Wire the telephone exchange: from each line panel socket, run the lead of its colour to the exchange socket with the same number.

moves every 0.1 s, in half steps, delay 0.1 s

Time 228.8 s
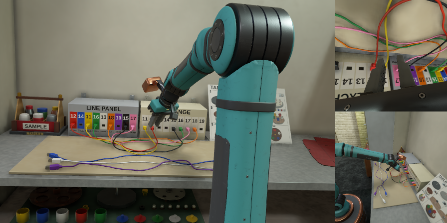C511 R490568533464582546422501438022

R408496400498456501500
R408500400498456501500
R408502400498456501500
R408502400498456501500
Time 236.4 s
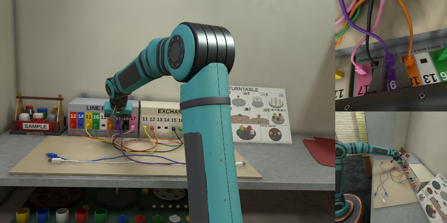C511 R451577553491582557401500485014

hold
hold
R501498497
hold
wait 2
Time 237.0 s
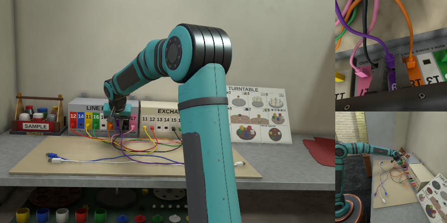C511 R451579554494582557400500490014

R501496502
R498496505
R498496510
R499498512
R500498513
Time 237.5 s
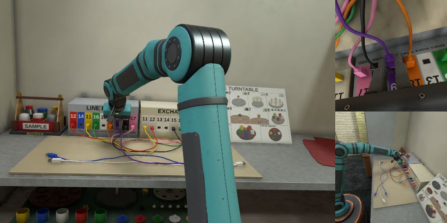C511 R450579555494582557400500490014

R500498513
R500498513
R500498513
R498498514
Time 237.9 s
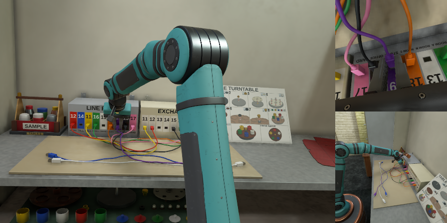C511 R450579557494582557400500490014

R499498516
R499498516
R498498519
R499498516
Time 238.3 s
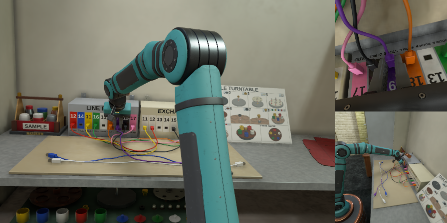C511 R450579559495582557400500491014

hold
hold
R500498504
R500498496
hold
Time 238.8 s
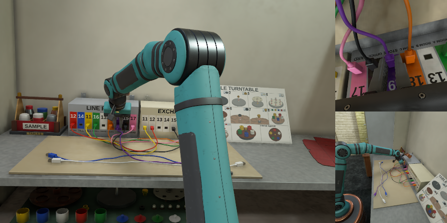C511 R450579560495583556400500491014

R502498495
hold
hold
R503498496500500500510
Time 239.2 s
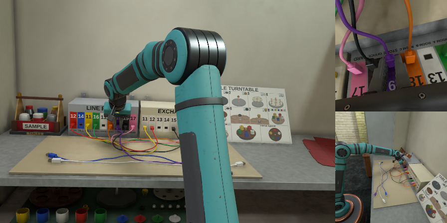C511 R450579560494582558400500490014

R501498497500500500508
hold
R501496497
R503496496
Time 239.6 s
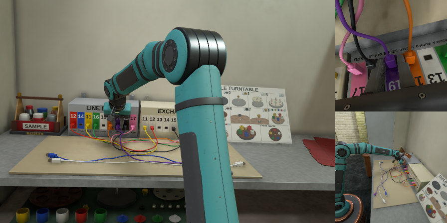C511 R450579559494582558400500490022

R505490491500506500500
R507482483500514500500
R516472468500528500500
R529464450500538500500
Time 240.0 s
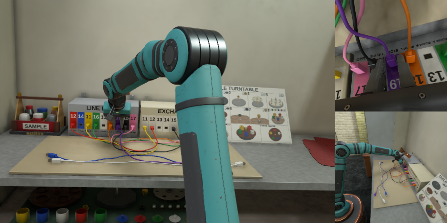C511 R451577558497582558400500495022

R550462434500546500500
R567462423500548500500
R582468416500548500500
R589474413499548498500
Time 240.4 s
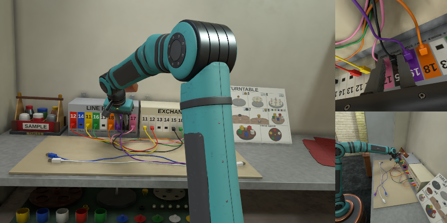C511 R459572547511582557402499521022

R594480413497550499500
R597484416497550499500
R598488417499550498500
R601492418499550498500
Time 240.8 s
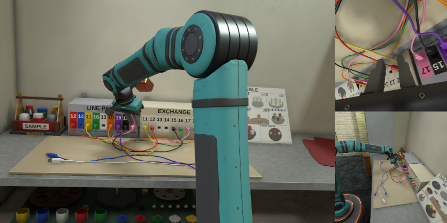C511 R472568534525582552411499545022

R601492418499550498500
R601496418498550501500
R601498420497550499500
R601500420497550499500
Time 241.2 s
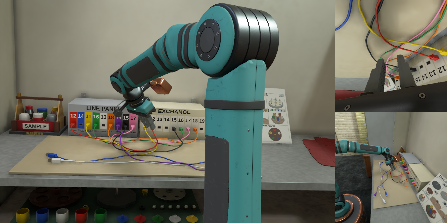C511 R488568520539582542427499569022

R602502422499550498500
R602504422499550498500
R604506421499550498500
R602508422497550499500
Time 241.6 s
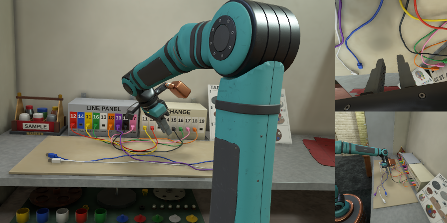C511 R505568507549582529450499587022

R602510422497550499500
R602512422498550501500
R602514422498550501500
R602516422498550501500
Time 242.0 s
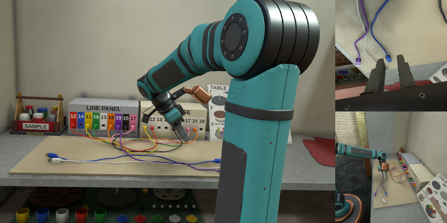C511 R524570492556582512481499598022

R601520425497550499500
R600524426497550499500
R591524430499548498500
R579526438499546498500
